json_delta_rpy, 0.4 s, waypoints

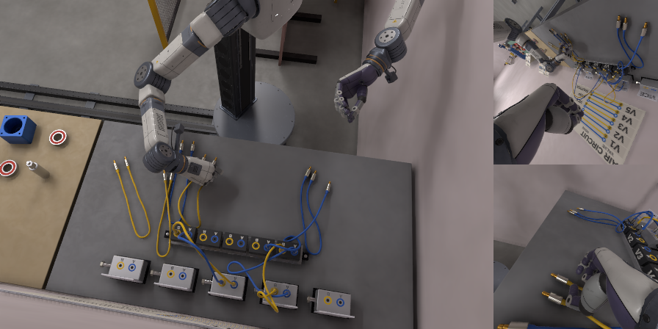R 248 -532 25, -10 33 -94, 94 33 2, 11, tips 17 28 106, 18 65 108, 7 43 74, -10 40 66, -21 39 60. L 539 -250 332, 54 -84 4, 72 48 50, 0, tips 14 -46 122, 22 -51 126, 4 -49 125, -13 -51 122, -28 -53 109. Base. Camera 658 -797 1184, -26 29 -92, 76 65 -1

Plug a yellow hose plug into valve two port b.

{"right": {"position": {"x": -2.3, "y": 21.5, "z": -31.1}, "rotation": {"roll": -1.7, "pitch": 3.7, "yaw": -3.0}, "thumb": {"thumb_x": 0.0, "thumb_y": -0.1, "thumb_z": 0.0}, "index": {"index_x": -0.1, "index_y": -0.1, "index_z": 0.2}, "middle": {"middle_x": 0.0, "middle_y": 0.0, "middle_z": 0.1}, "ring": {"ring_x": -0.1, "ring_y": 0.0, "ring_z": 0.0}, "little": {"little_x": 0.2, "little_y": 0.0, "little_z": 0.1}}, "left": {"position": {"x": 0.1, "y": 0.1, "z": -0.1}, "grip": 0.01, "thumb": {"thumb_x": 4.4, "thumb_y": -21.6, "thumb_z": -10.8}, "index": {"index_x": -2.8, "index_y": 16.3, "index_z": -7.2}, "middle": {"middle_x": 1.2, "middle_y": 5.1, "middle_z": -2.7}, "ring": {"ring_x": 0.0, "ring_y": -0.9, "ring_z": 0.0}, "little": {"little_x": 0.1, "little_y": 0.0, "little_z": 0.0}}}
